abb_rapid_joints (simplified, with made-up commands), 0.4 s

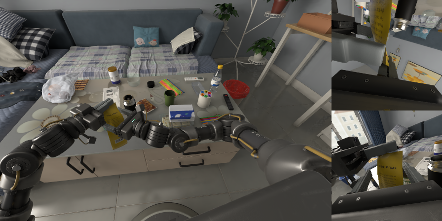R joints 53 22 -88 117 28 -37 -131, 529 79 703, 67 74 -1, 74 -67 -11, 85. L joints 28 23 -19 125 -42 -30 58, 565 74 753, 69 -72 -5, 73 69 0, 2. Torso joints 402. Base. Camera 126 -25 1100, 67 -21 -71, -30 -96 0
T_ROB_R: MoveAbsJ [52.9,22.4,-88.1,117.3,27.6,-37.3,-131.2], v10, fine, tool0;
T_ROB_R: g_MoveTo 85.3;
T_ROB_L: MoveAbsJ [27.5,23.5,-18.6,125.0,-42.1,-30.2,58.1], v10, fine, tool0;
T_ROB_L: g_MoveTo 1.6;
Set_torso [402.5];
Set_base [0.0,0.0,0.0];

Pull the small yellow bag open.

T_ROB_R: MoveAbsJ [52.9,22.2,-88.2,117.1,27.6,-37.2,-131.2], v10, fine, tool0;
T_ROB_L: MoveAbsJ [27.3,23.5,-18.4,124.8,-41.9,-29.9,57.8], v10, fine, tool0;
T_ROB_L: g_MoveTo 4.7;
